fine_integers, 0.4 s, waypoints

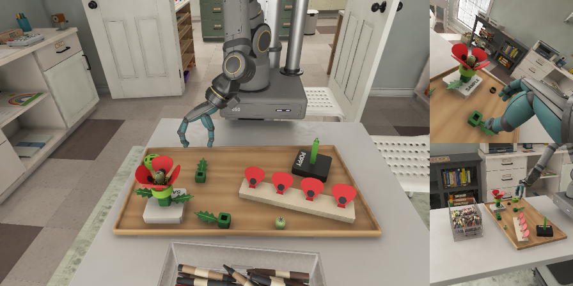R 419 -128 119, 25 1 -97, 3 -100 0, 49, tips 13 8 104, 17 70 105, 3 70 105. Base. Camera 950 7 518, -80 -13 -59, -13 99 -5
41908,-12798,11928,-31116,-515,-3962,4922,1276,822,10423,1736,7032,10508,320,6975,10504,0,0,0

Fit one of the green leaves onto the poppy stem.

43219,-12678,5344,-31111,-532,-4044,4916,1279,1026,10424,1735,6881,10509,303,6826,10504,-11,-1,0
